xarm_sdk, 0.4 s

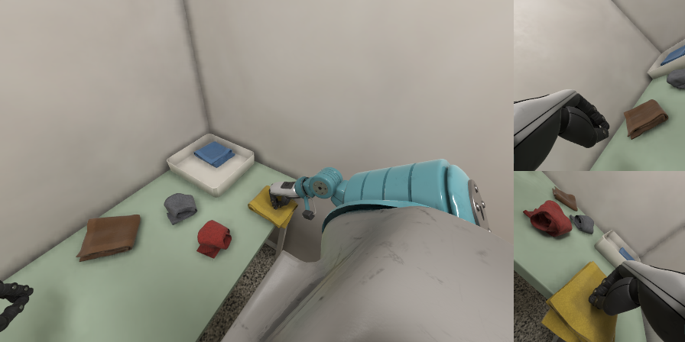R 301 -412 826, 11 1 -99, 99 8 11, 0, tips 12 47 122, 21 46 124, 2 48 124. L 513 139 964, 48 -20 -85, -78 33 -52, 0, tips 14 -41 123, 21 -51 125, 4 -50 125. Base. Head -52 44. Camera 118 -65 1369, 44 -57 -69, -79 -62 0
right.set_servo_cartesian([301.2, -412.0, 826.4, 173.7, -0.1, 94.6])
right.set_gripper_position(0)
right.move_thumb(12.2, 47.1, 122.2)
right.move_index(21.4, 45.7, 124.0)
right.move_middle(2.2, 47.7, 124.3)
left.set_servo_cartesian([513.1, 138.8, 963.7, -148.4, 0.2, -112.8])
left.set_gripper_position(0)
left.move_thumb(14.0, -41.4, 123.2)
left.move_index(21.5, -50.7, 125.2)
left.move_middle(4.0, -49.9, 125.4)
base.move(0.0, 0.0, 0.0)
head.move(-52.0, 43.9)

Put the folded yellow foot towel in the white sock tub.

right.set_servo_cartesian([298.7, -411.7, 837.2, 171.5, -0.4, 94.6])
right.move_thumb(17.2, 62.1, 115.2)
right.move_index(19.4, 36.7, 119.0)
right.move_middle(4.2, 44.6, 122.2)
left.move_thumb(15.6, -43.7, 123.4)
left.move_index(21.4, -48.4, 124.5)
left.move_middle(3.9, -49.3, 124.7)
